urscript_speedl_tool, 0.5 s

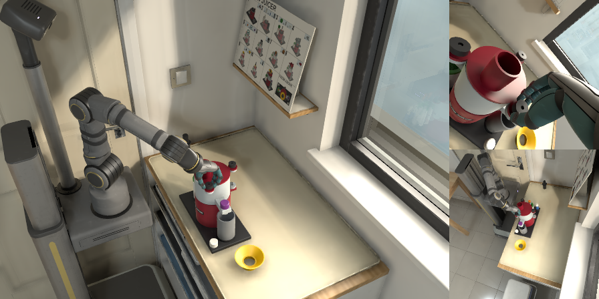R -55 943 1014, -1 100 0, 90 1 44, 19, tips 12 23 104, 18 55 105, 3 55 106. Base. Camera 1177, 0 62 78, 100 0 0

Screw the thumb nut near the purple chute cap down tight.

speedl(in_tool([0.000, 0.002, 0.000, 0.00, 0.01, 2.04]), a=5)
rq_move(243)
set_thumb([0.000, 0.006, -0.002])
set_index([0.000, -0.006, -0.001])
set_middle([0.001, -0.006, -0.004])
set_base([0.000, 0.000, 0.000])
